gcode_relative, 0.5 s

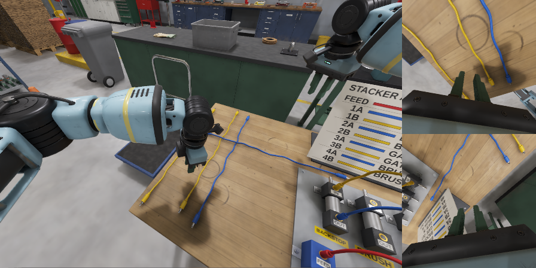R 637 -386 238, 7 -14 -99, 90 44 0, 22. L 458 38 73, -3 14 -99, -95 -33 -1, 22. Base. Head 0 46. Camera 199 0 492, 69 0 -72, 0 -100 0

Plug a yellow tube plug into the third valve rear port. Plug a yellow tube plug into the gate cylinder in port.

M100 (base) 40.2 25.1 10.8
